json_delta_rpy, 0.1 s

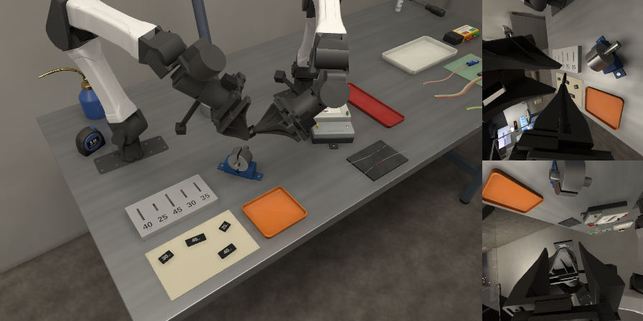R 302 -86 174, 34 73 -59, -91 42 -1, 56. L 317 -55 172, -16 -82 -55, 23 51 -83, 3. Camera 870 -440 731, -61 37 -70, 52 85 1

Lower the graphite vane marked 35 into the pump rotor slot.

{"right": {"position": {"x": -8.4, "y": -20.3, "z": 2.3}, "rotation": {"roll": -2.3, "pitch": -0.1, "yaw": -0.3}, "grip": 0.74}, "left": {"position": {"x": -0.6, "y": 0.3, "z": 3.0}, "rotation": {"roll": 3.0, "pitch": -2.8, "yaw": -0.8}, "grip": 0.00}}
